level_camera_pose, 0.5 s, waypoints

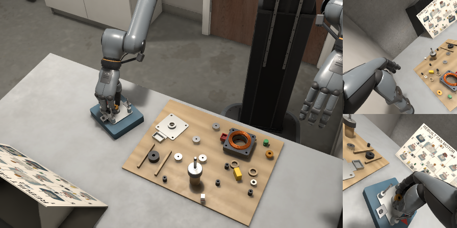R -223 977 847, 2 100 -3, -35 -2 -94, 15, tips 18 29 123, 25 62 124, 6 59 124, -14 42 56. L 332 721 626, 0 100 0, 56 0 83, 96, tips 17 13 122, 29 -106 123, 6 -107 125, -18 -107 121. Base. Camera 1038, -3 77 64, 100 3 0
R444744462502600497465498406015t500500500i500500500m500500500r500500500 L583680407500600500556500583096t500500500i500500500m500500500r500500500 B500500500

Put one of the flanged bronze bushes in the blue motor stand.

R445745462502600497465498406000t499512497i499492498m500499500 L583680406
